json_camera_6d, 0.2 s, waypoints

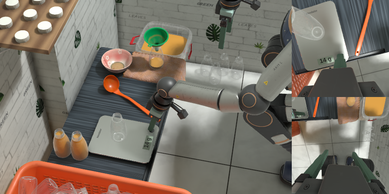R 268 -204 1646, 1 67 74, 38 -69 62, 80. L 20 104 1697, -21 59 78, 41 -67 62, 0. Camera 1647, -1 -67 -74
{"right": {"position": [0.268, -0.204, 1.646], "rotation": [-0.926, -0.271, 0.261, 0.376, -0.692, 0.617], "gripper": 0.080}, "left": {"position": [0.020, 0.104, 1.697], "rotation": [-0.888, -0.448, 0.099, 0.408, -0.671, 0.619], "gripper": 0.000}}

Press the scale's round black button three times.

{"right": {"position": [0.268, -0.204, 1.646], "rotation": [-0.926, -0.272, 0.261, 0.376, -0.692, 0.617], "gripper": 0.080}, "left": {"position": [0.017, 0.099, 1.692], "rotation": [-0.889, -0.448, 0.098, 0.407, -0.672, 0.618], "gripper": 0.000}}
